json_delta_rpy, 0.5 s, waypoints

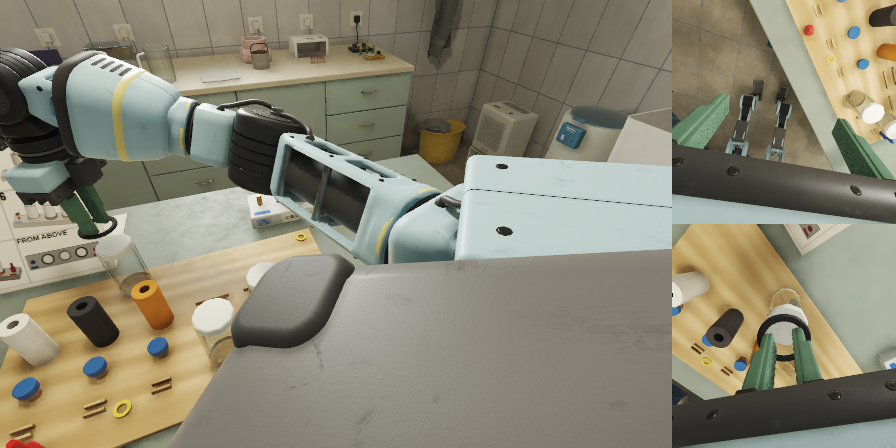R 627 -329 168, -1 -1 -100, 28 -96 0, 19. L 431 -34 318, 0 0 -100, 0 -100 0, 110. Base. Head -70 40. Camera 130 -81 501, 26 -72 -64, -94 -34 0

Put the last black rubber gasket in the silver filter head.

{"right": {"position": {"x": -73.7, "y": -104.7, "z": 1.0}, "rotation": {"roll": 0.4, "pitch": 0.2, "yaw": 0.0}, "grip": 0.23}, "left": {"position": {"x": 0.3, "y": 0.6, "z": -0.1}}, "base": {"forward": -0.1, "left": 0.2, "turn_left": 0.0}, "head": {"pan": 0.1, "tilt": 0.0}}
